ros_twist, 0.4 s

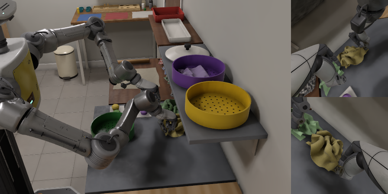R 703 42 37, 0 0 -100, 99 11 0, 0, tips 17 43 132, 18 59 134, 7 48 67, -11 46 60. L 646 186 101, 16 -5 -99, -95 26 -17, 21, tips 14 -25 134, 16 -77 136, 7 -47 80, -11 -43 71. Base. Camera 524 -1027 919, 6 84 -54, 100 -9 -3

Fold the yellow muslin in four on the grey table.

right_twist: {linear: {x: -0.002, y: -0.004, z: 0.003}, angular: {x: 0.00, y: 0.00, z: 0.00}}
right_gripper: {position: 0.000}
right_thumb: {thumb_x: 0.000, thumb_y: 0.000, thumb_z: 0.000}
right_index: {index_x: 0.000, index_y: 0.000, index_z: 0.000}
right_middle: {middle_x: 0.000, middle_y: 0.000, middle_z: 0.000}
right_ring: {ring_x: 0.000, ring_y: 0.000, ring_z: 0.000}
left_twist: {linear: {x: 0.000, y: 0.000, z: 0.000}, angular: {x: 0.00, y: 0.00, z: 0.00}}
left_gripper: {position: 0.021}
left_thumb: {thumb_x: 0.000, thumb_y: 0.000, thumb_z: 0.000}
left_index: {index_x: 0.000, index_y: 0.000, index_z: 0.000}
left_middle: {middle_x: 0.000, middle_y: 0.000, middle_z: 0.000}
left_ring: {ring_x: 0.000, ring_y: 0.000, ring_z: 0.000}
cmd_vel: {linear: {x: 0.000, y: 0.000}, angular: {z: 0.000}}
